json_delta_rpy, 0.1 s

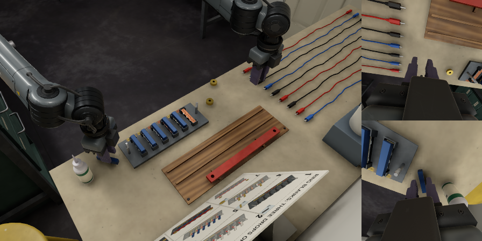R 309 -179 42, 2 0 -100, 73 -68 1, 22. L 309 340 105, 0 0 -100, 15 -99 0, 22. Base. Camera 747 -177 710, -53 28 -80, 47 88 0

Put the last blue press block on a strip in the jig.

{"right": {"position": {"x": 0.3, "y": 0.3, "z": -6.2}}}
